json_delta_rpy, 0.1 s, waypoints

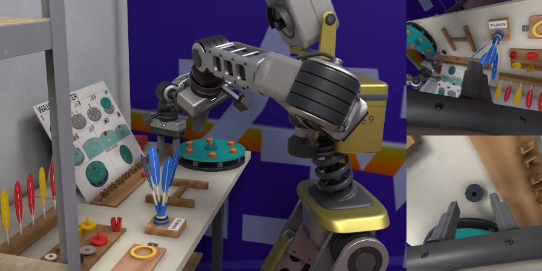R 355 -424 54, 0 0 -100, 76 -64 0, 47. L 310 99 291, 6 -57 -82, 77 55 -33, 0. Base. Camera 416 1164 582, -10 -95 -28, -99 11 1

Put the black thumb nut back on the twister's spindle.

{"right": {"position": {"x": 0.1, "y": 0.1, "z": -6.5}, "rotation": {"roll": 0.1, "pitch": -0.1, "yaw": -0.3}, "grip": 0.39}, "left": {"position": {"x": 0.5, "y": 0.3, "z": -0.2}, "rotation": {"roll": 0.3, "pitch": 0.0, "yaw": -0.1}}}
